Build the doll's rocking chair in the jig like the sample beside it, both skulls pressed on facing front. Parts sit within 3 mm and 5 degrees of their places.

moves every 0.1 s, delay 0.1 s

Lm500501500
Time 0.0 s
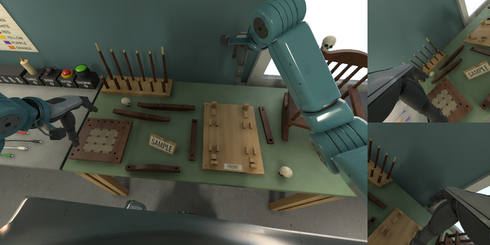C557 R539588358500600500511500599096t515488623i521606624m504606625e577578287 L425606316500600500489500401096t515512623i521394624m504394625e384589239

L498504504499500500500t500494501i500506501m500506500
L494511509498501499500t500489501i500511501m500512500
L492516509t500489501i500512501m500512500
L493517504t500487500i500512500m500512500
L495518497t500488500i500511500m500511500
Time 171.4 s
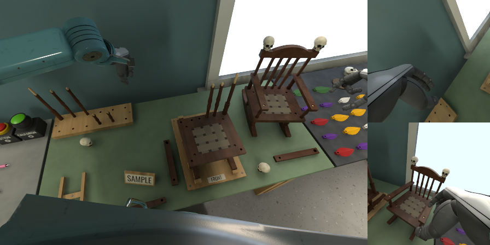C557 R622604341458590496493501600039t515509624i515584625m506544575e622568252 L444603362499600501499501400022t515472624i524435626m507434626e384551290

L448510508
L448511508
L448510509500501500500
L447509509
L447508508e491494488
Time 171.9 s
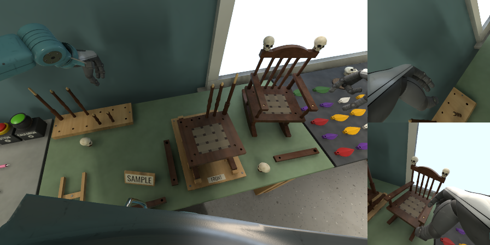C557 R622604341458590496493501600039t515509624i515584625m506544575e622568252 L416608366499600500498500400022t515472624i524435626m507434626e375549280

L447507508e493494490
L448507508500500499500e496498495
L449510508e498501497
L454512507
L467513505
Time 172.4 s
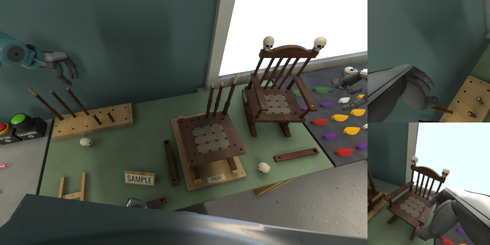C557 R622604341458590496493501600039t515509624i515584625m506544575e622568252 L388612370500600500498500400022t515472624i524435626m507434626e373548277

L482512503
L493510502
L497508501
hold
L500501500
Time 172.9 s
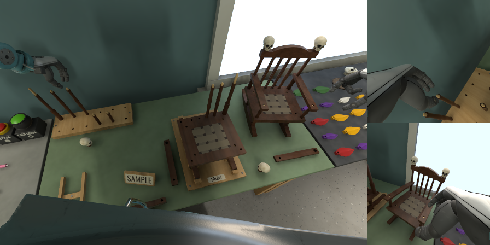C557 R622604341458590496493501600039t515509624i515584625m506544575e622568252 L380617371500600500498500400022t515472624i524435626m507434626e374550278

hold
hold
L500510500499500500500
L500519499
L500523499
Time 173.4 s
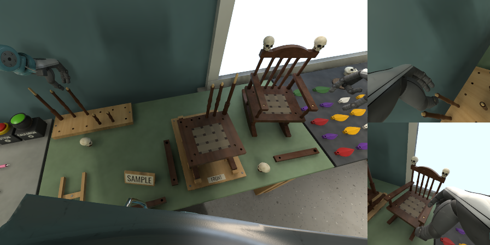C557 R622604341458590496493501600039t515509624i515584625m506544575e622568252 L380622371500600499498499400022t515472624i524435626m507434626e375552279

L500521500
L500516500
L500511500
L500506500
hold
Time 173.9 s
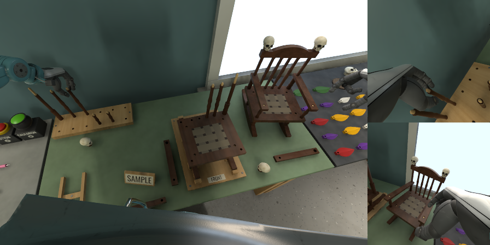C557 R622604341458590496493501600039t515509624i515584625m506544575e622568252 L380629371500600499498499400022t515472624i524435626m507434626e377555280

hold
Lt500498500i500503500m500504500
Lt500496500i500506500m500506500
Lt500496500m500506500
Lt500496500i500506500m500506500
Lt500496500i500506500m500506500
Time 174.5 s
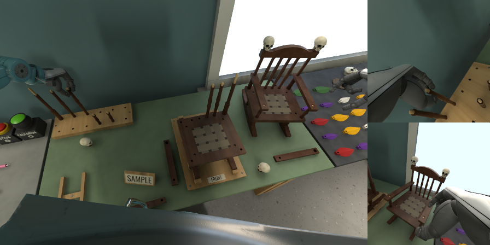C557 R622604341458590496493501600039t515509624i515584625m506544575e622568252 L380629371500600499498499400012t515468624i524441626m507441626e377555280

Lt500496500i500506499m500506499
Lt500496500i500506499m500506499
Lt500498499i499502499m500502499
hold
hold
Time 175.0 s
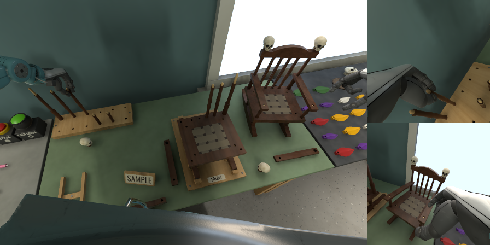C557 R622604341458590496493501600039t515509624i515584625m506544575e622568252 L380629371500600499498499400006t515466625i524445625m507445626e377555280

L500492500t500497499
L500484500i500501500
L501478500
L504477500
L512479500
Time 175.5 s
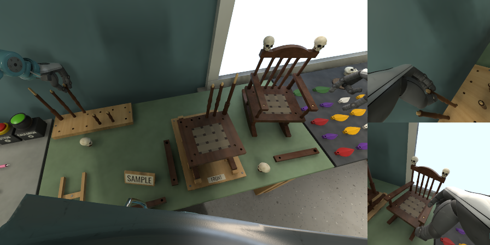C557 R622604341458590496493501600039t515509624i515584625m506544575e622568252 L381621371500600500498500400006t515466624i524445626m507445625e375552278

L522482500501500500500
L536484500
L547487499501500500500e502494505
L552488498501500500500
L553490497501500499500
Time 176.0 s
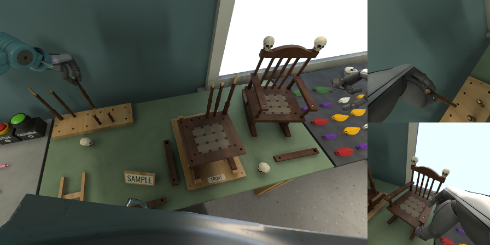C557 R622604341458590496493501600039t515509624i515584625m506544575e622568252 L401613371500600501498501400006t515466624i524445626m507445625e375549279

L553491495501500499500
L553490493
L552489492
L552489491
L552489489e516501519
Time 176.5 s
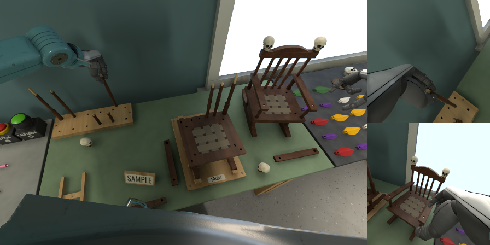C557 R622604341458590496493501600039t515509624i515584625m506544575e622568252 L429608367500600503498503400006t515466624i524445626m507445625e381551286

L552489489499500500500
L552490488
L552491488499500500500
L552492488
L552492488499500500500e531501523
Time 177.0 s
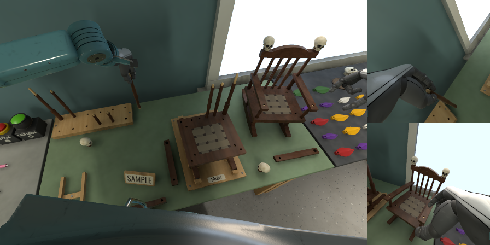C557 R622604341458591496493501600039t515509624i515584625m506544575e622568252 L457602361500600501499501400006t515466624i524445626m507445625e393553298

L552492488e535500523
L552492488499500500500e538501522
L552492488e541501520
L552491488e543499518
L552490488e546497516
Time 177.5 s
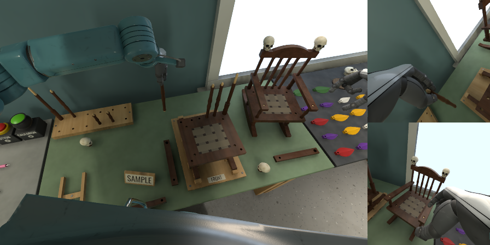C557 R622604341458591496493501600039t515509624i515584625m506544575e622568252 L485598355500600500499500400006t515466624i524445626m507445625e413553309

L552490488499500500500
L551490489
L548493489
L537499491
L524504494
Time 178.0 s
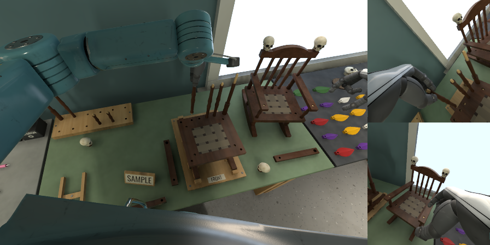C557 R622604341458591496493501600039t515509624i515584625m506544575e622568252 L508594349500600499499499400006t515466624i524445626m507445625e433552313

L512507497
L505507499
L502505500
L501503500
hold
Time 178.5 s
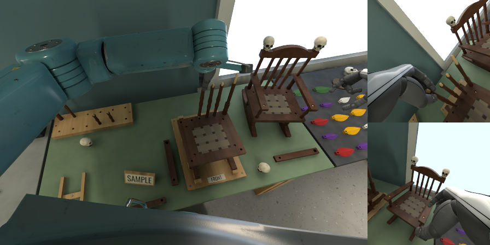C557 R622604341458590496493501600039t515509624i515584625m506544575e622568252 L513597348500600499499499400006t515466624i524445626m507445625e440554313

hold
hold
L499503500500500499500
L498505499
L498506499501500499500
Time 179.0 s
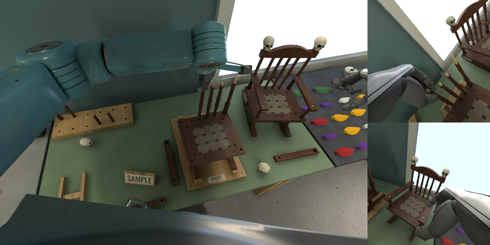C557 R622604341458590496493501600039t515509624i515584625m506544575e622568252 L513598348501600499499499400006t515466624i524445626m507445625e440554313

L499505499502500498500e496501500
L500506499
L500506500
L500506500
L500506500
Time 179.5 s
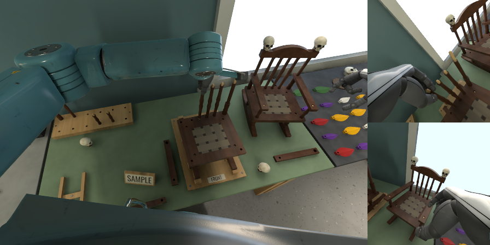C557 R622604341458590496493501600039t515509624i515584625m506544575e622568252 L513601348503600501499501400006t515466624i524445626m507445625e438556313

L500506500
L500505500
L500503500
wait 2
Lt500499500
Lt501500500i500501500m500500501
Lt500501500i500499500m500499500
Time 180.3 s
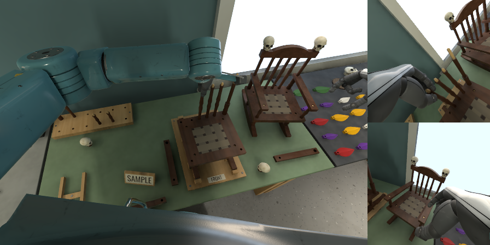C557 R622604341458590496493501600039t515509624i515584625m506544575e622568252 L513603348503600501499501400007t516467624i524445626m507445626e438557312

Lt500502500i500498500m500498500
Lt500502500i500497500m500497500
Lt500503500i500496500m500496500
Lt500507500i500490500m500490500
Lt500505500
Lt500502500i500494500
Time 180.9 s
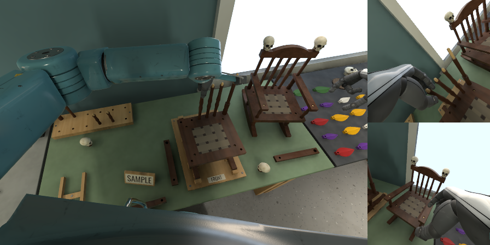C557 R622604341458590496493501600039t515509624i515584625m506544575e622568252 L513603348503600501499501400022t515473624i524436626m507436625e438557312

hold
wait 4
L500499500
L500498500
L500493500
L500486500
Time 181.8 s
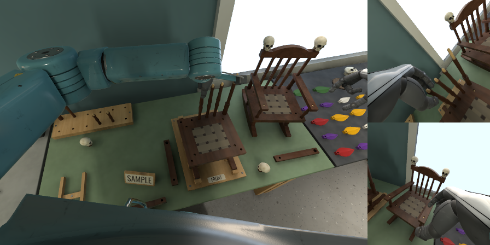C557 R622604341458590496493501600039t515509624i515584625m506544575e622568252 L513603348503600501499501400024t515473624i524434626m507433626e438557312

L499480500
L498477500
L494478501500499500500
L486484502
L473493504499498501500e476494500
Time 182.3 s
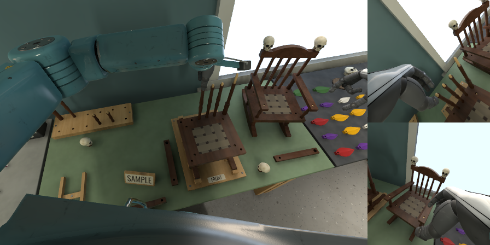C557 R622604341458590496493501600039t515509624i515584625m506544575e622568252 L512593348503600501499501400024t515473624i524434626m507433626e437553313

L459501506e463497497
L450506507500498500500e454501493
L446510507500497500500e452504489
L446510508t500499500i500501500m500501500e454502486
L446510508499498501500
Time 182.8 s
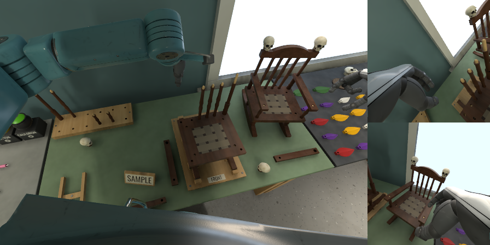C557 R622604341458590496493501600039t515509624i515584625m506544575e622568252 L487594351502600501504501400024t515473624i524434626m507433626e413552309

L445509507499497501500
L445508507500497500500
L446508508500497500500
L446507508500497500500
L445508508500497501500e467493474
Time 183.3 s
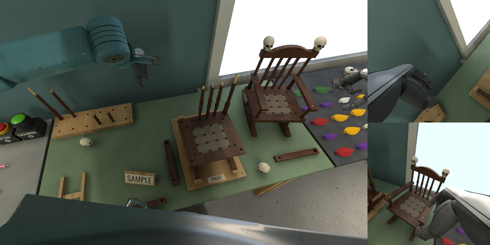C557 R622604341458590496493501600039t515509624i515584625m506544575e622568252 L458598355502600500508500400022t516472624i524435626m507434626e391553296

L445508507500497501500e470491474
L446508507500497500500
L446509507499497500500
L446509508
L446510508500498501500
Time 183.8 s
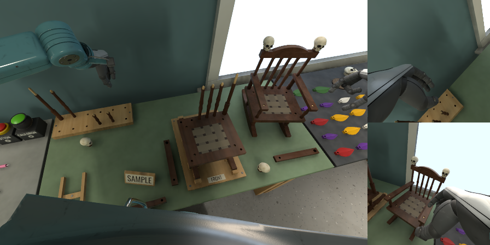C557 R622604341458590496493501600039t515509624i515584625m506544575e622568252 L429603359501600500513500401022t516472624i524435626m507434626e377549283

L445510507500497501500
L445510508500497500500
L446510508500497500500
L446508508500497501500
L446508507500497501500
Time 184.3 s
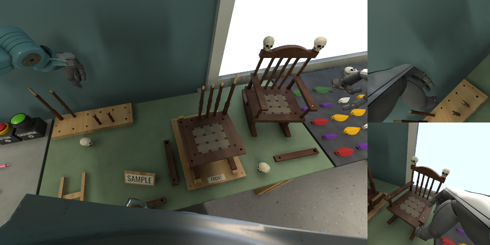C557 R622604341458590496493501600039t515509624i515584625m506544575e622568252 L403608363501600500517499402022t516472624i524435626m507434626e372548275

L446507507501497500500
L446508507e498497498
L448511507500498501500
L458512506500497501500
L473513504
